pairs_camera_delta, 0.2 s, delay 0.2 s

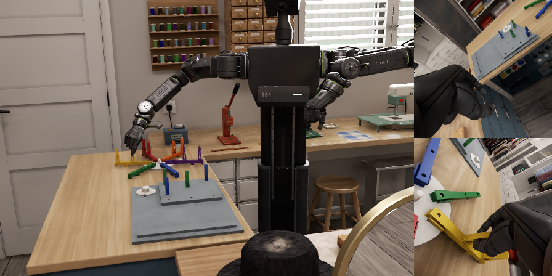R -314 64 1836, -28 95 16, -11 14 -99, 5, tips 12 27 104, 14 51 106, 5 38 53, -9 36 47, -18 35 43. L 339 -35 1362, 4 97 24, 95 -11 29, 12, tips 13 -22 105, 12 -57 106, 6 -37 62, -9 -33 56, -18 -33 50. Base. Camera 557, -4 -97 -24

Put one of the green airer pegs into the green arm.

R: position x=+0 y=-44 z=-15 rotation rx=-0.5 ry=-1.4 rz=-0.7 grip=+7 thumb thumb_x=+1 thumb_y=-4 thumb_z=+0 index index_x=-1 index_y=+6 index_z=+0 middle middle_x=+0 middle_y=-1 middle_z=+6 ring ring_x=+0 ring_y=-1 ring_z=+5 little little_x=+1 little_y=-1 little_z=+6 | L: position x=+0 y=+0 z=+0 rotation rx=-0.1 ry=+0.0 rz=+0.1 grip=-1 thumb thumb_x=+0 thumb_y=+0 thumb_z=+0 index index_x=+0 index_y=+0 index_z=+0 middle middle_x=+0 middle_y=+0 middle_z=+0 ring ring_x=+0 ring_y=+0 ring_z=+0 little little_x=+0 little_y=+0 little_z=+0 | base forward=+0 left=+0 turn_left=+0.0
